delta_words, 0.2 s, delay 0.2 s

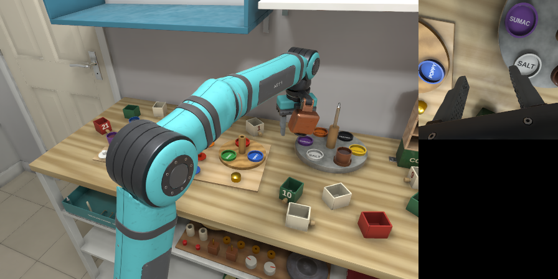R 241 527 797, 0 100 0, 100 0 7, 57. Camera 641, -3 57 82, 100 6 0

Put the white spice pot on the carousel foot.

R left 109 up 2 away 46 ccw 16 tipleft 1
